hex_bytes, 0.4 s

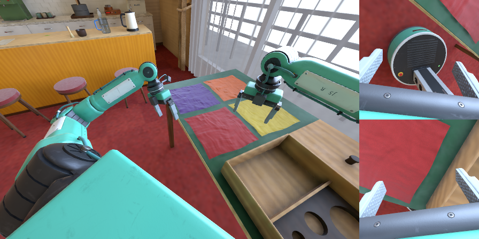R 286 362 381, 0 100 0, 83 0 -55, 110. L -58 427 441, 31 91 -26, 69 -41 -60, 110. Base. Camera 533, 0 72 70, 100 0 0

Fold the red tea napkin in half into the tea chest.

80080080080080080000098EA8191482278C97A000800800800
